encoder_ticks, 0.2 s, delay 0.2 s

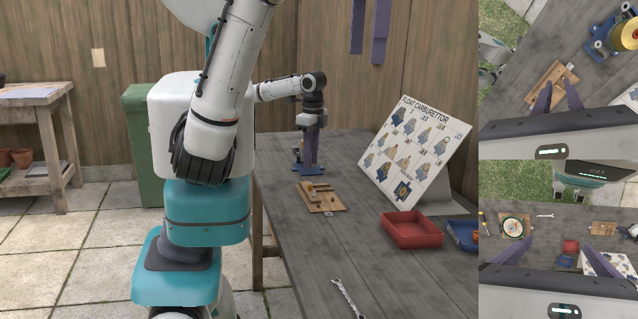R joints 163 10 -128 66 -20 109 -137, 360 -94 1342, 0 0 -100, 0 100 0, 128. L joints 41 73 -32 126 86 -106 9, 345 346 950, 0 1 -100, 59 81 1, 30. Torso joints 367. Base. Camera 107 -919 1437, 1 94 -35, 100 -2 -2
3902,2156,590,2798,1816,3292,488,128,2515,2883,1689,3482,3022,840,2152,30,367,0,0,2048

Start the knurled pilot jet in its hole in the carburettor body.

3902,2156,590,2797,1816,3292,488,128,2543,2839,1583,3519,2973,878,2475,30,367,0,0,2048
